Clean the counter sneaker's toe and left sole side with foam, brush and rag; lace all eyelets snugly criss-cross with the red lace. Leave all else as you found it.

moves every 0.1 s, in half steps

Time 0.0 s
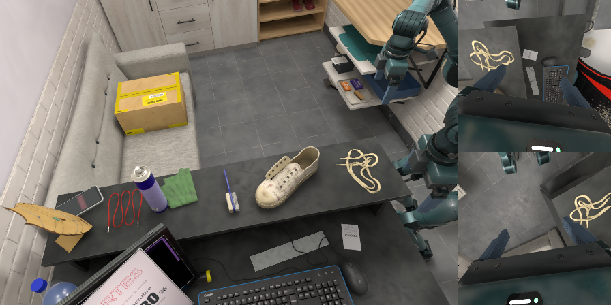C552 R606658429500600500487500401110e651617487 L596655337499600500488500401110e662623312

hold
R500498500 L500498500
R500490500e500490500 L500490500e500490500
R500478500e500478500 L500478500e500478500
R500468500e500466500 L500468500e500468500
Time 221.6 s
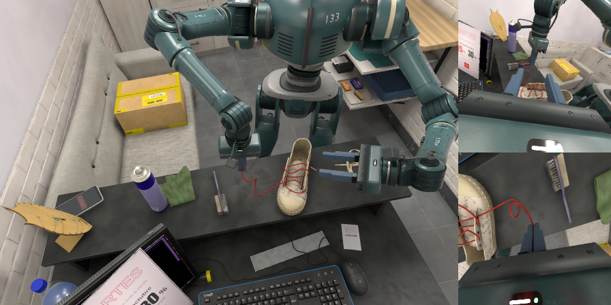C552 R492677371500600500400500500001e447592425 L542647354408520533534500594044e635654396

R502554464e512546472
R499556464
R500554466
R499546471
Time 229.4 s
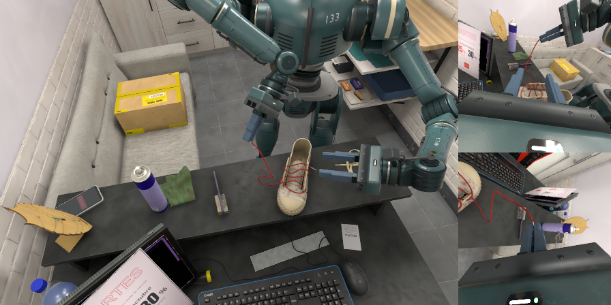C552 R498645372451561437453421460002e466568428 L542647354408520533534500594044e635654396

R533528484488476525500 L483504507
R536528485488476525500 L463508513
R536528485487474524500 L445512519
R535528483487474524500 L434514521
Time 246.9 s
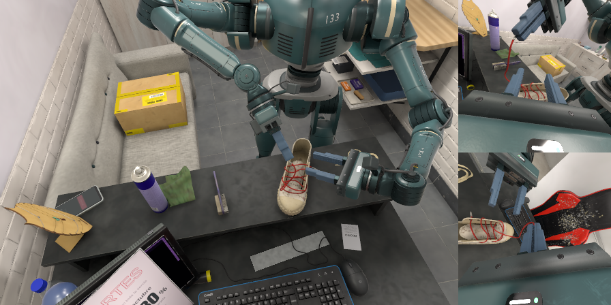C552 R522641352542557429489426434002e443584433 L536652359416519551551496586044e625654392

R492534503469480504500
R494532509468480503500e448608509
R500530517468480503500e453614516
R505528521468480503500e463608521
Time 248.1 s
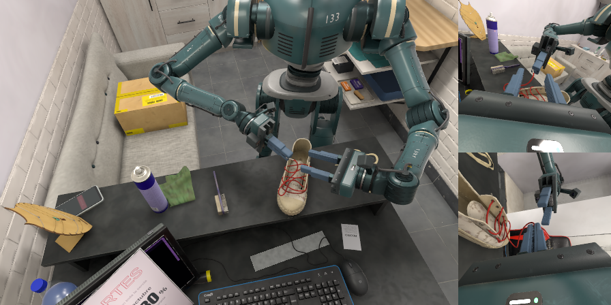C552 R526657366569515429512401491002e429649452 L533651361416516552553498585044e623655392

R502502503 L475498517500504507500
L488500508
hold
hold
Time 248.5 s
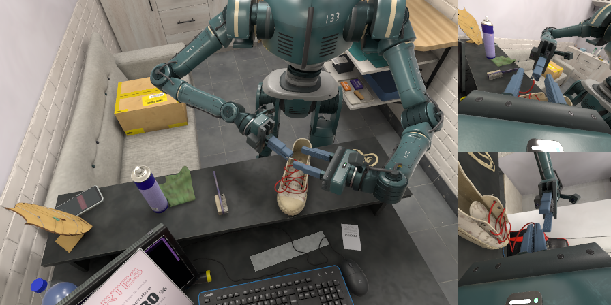C552 R526657367570513430512401493002e429650453 L529651363417513554554500584044e621657393

hold
hold
hold
hold
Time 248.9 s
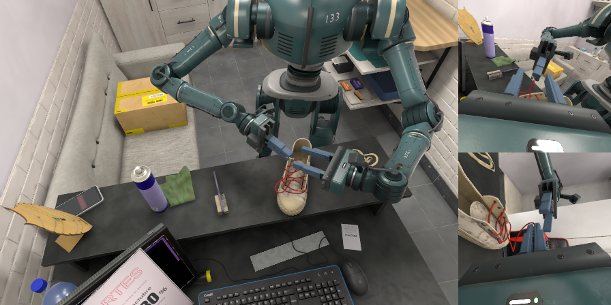C552 R526657367570513430512401493002e429650452 L529651363417513554554499584044e621657393

L498504504495490493500
L495510506491480484500
L494514509490474478500
L496514508491476480500
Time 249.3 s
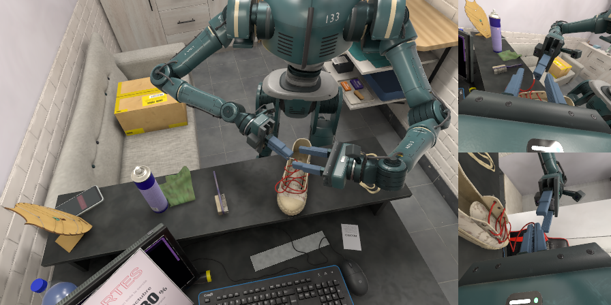C552 R527657367570513430512401493002e429650452 L528652364413521545546499589044e628656394

L498518504494484487500
L501522502495492493500
hold
L500504500
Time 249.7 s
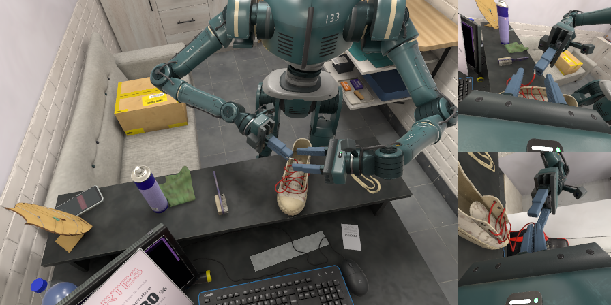C552 R526657366570514430512401493002e429650452 L528656365411531534536500593044e632656396

hold
L500502500500500500460
L500500500500500500460
L500500500500500500462
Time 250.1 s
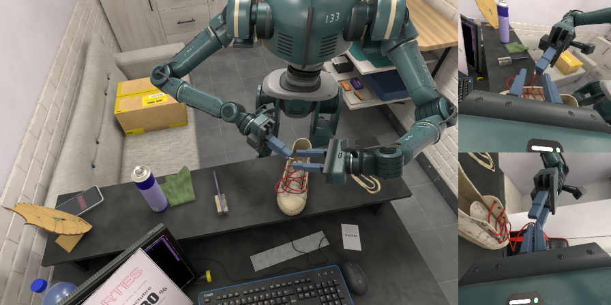C552 R526657367570513430512401493002e429650452 L528656365411531534536500593029e632656396

hold
hold
hold
hold
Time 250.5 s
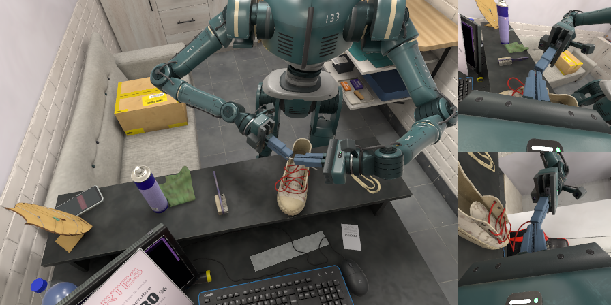C552 R526657367570513430512401493002e429650452 L528656365411531534536500593001e632656396

hold
hold
hold
hold
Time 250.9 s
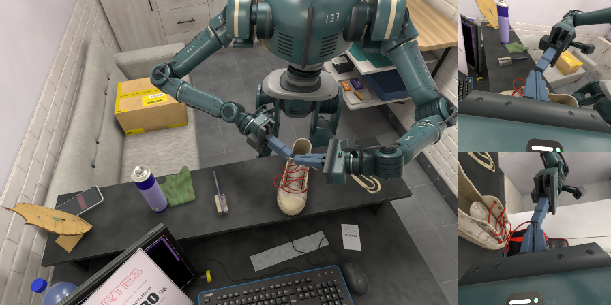C552 R526657367570513430512401493002e429650452 L528656365411531534536500593000e632656396

hold
hold
R500500500500500500512
hold
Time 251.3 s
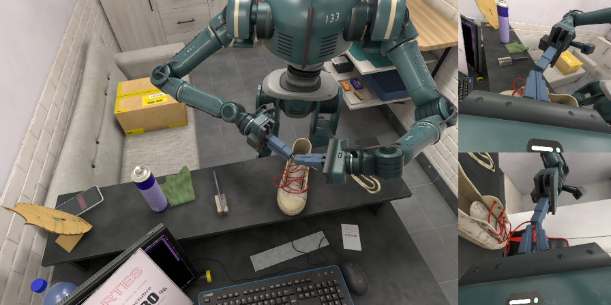C552 R526657367570514430512401493012e429650452 L528656365411531534536500593000e632656396

hold
hold
hold
hold
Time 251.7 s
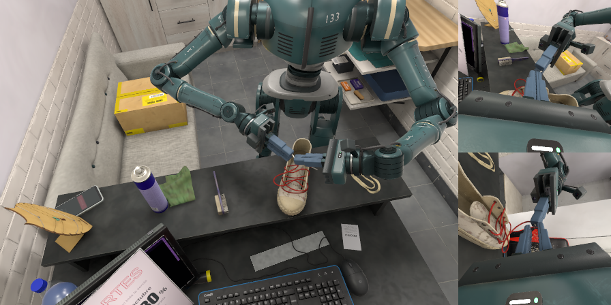C552 R526657367570514430512401493014e429650452 L528656365411531534536500593000e632656396

hold
hold
R491500504502502499496
R471498511504502499500
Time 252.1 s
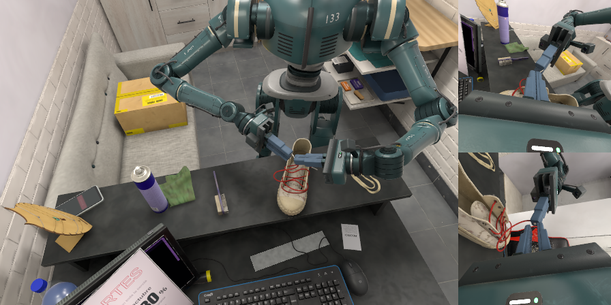C552 R525657367570514429511401492010e429650453 L528656365411531534536500593000e632656396

R465502512512502496500e478476525 L502504496500500493500
R477508506525502490500e486480512 L504514492501500480500
R493514500533502487500e496488498 L506522488501500470500
R497516499535504488500 L507526485502500467500
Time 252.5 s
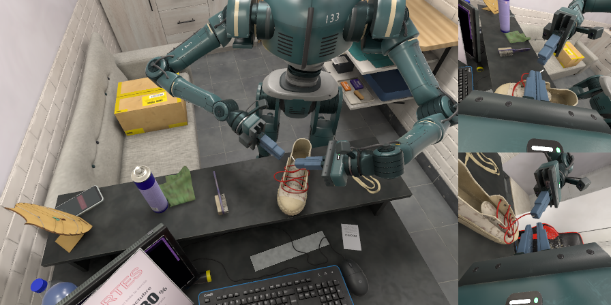C552 R521659368570522432504404473010e426645456 L529660363417544534535494593000e631653393

R496516501535504488500 L507528485502502467500
R496516501534504486500 L508528487500502466500
R496516501534504486500 L508532490499500471500
R497516502537504487500 L507542493500500478500
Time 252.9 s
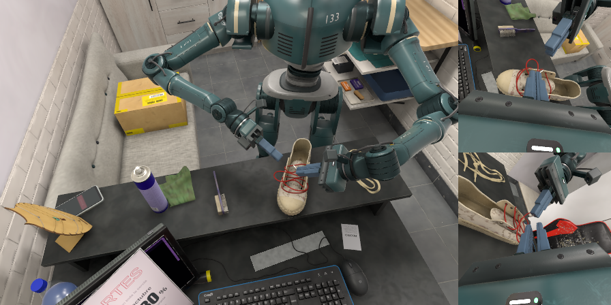C552 R520663369570532437493414449010e425641454 L531667361429562535534486593000e627646389

R497514502535504488500 L506548501500500486500
R498516501535504488500 L505542511
R498516501534502486500 L508528519
R499514503534502486500 L510512525
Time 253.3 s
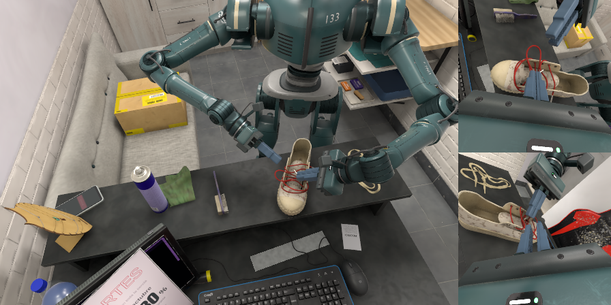C552 R520666369572539444485429431010e425636451 L532674362432565534533485593000e628648390

R497512502535504488500 L504502524
R498514504535504488500 L497498517
R497514502537504487500 L494498509
R497514502534504486500
